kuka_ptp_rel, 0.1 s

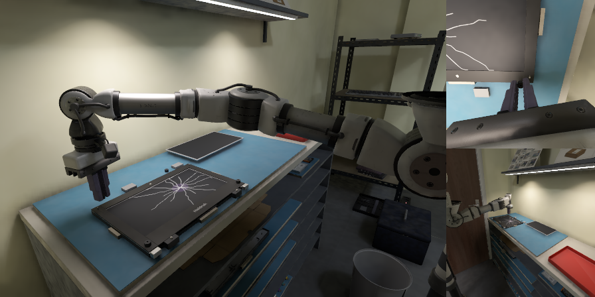R joints 6 99 -92 51 -82 94 -143, 874 228 60, 0 0 -100, -14 99 0, 11. Torso joints 580. Base. Camera 337 512 376, 50 -79 -36, -85 -53 -2

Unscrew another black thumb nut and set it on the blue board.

PTP_REL {A1 1.72, A2 0.19, A3 -0.27, A4 0.54, A5 0.29, A6 -0.20, A7 10.44}
GRIP(7.2)
